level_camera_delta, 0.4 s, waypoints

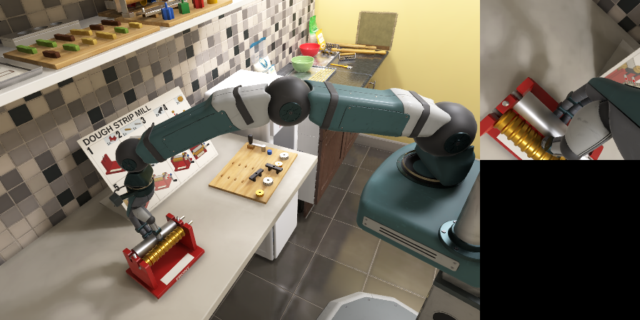R -271 628 548, 41 84 -36, -69 54 47, 29, tips 15 25 124, 21 69 126, 5 69 126. Base. Camera 1585, -5 59 81, 100 8 0

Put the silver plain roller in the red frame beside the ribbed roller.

R500496498500500500504t500498500i500502500m500502500 B500500500
